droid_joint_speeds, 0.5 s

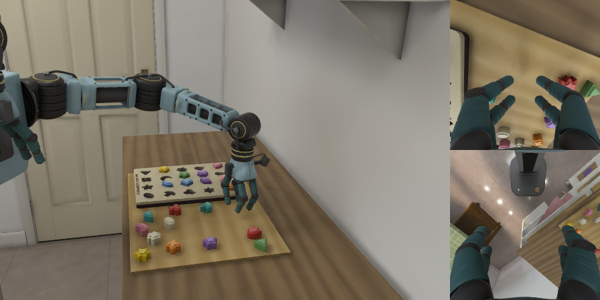R joints 119 28 -80 120 124 -97 6, 283 -37 1220, 0 0 -100, 0 100 0, 112, tips 19 -66 131, 19 66 131, -19 66 131, -19 -66 131. L joints 80 70 -91 73 -88 81 -27, 487 489 963, -3 -4 -100, 87 -50 -1, 34, tips 19 25 131, 19 -25 131, -19 -24 131, -19 25 131. Torso joints 774. Base. Camera 943 -433 1513, -45 82 -36, 88 48 2

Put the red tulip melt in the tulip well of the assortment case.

[0.00, -0.01, 0.00, 0.00, 0.00, 0.00, 0.01, 0.00, 0.000, 0.000, 0.000, 0.000, 0.000, 0.000, 0.000, 0.000, 0.000, 0.000, 0.000, 0.000, 0.06, -0.43, -0.11, -0.26, -0.03, -0.06, 0.35, 0.70, 0.000, 0.000, 0.000, 0.000, 0.000, 0.000, 0.000, 0.000, 0.000, 0.000, 0.000, 0.000, -0.001, 0.000, 0.000, 0.000]
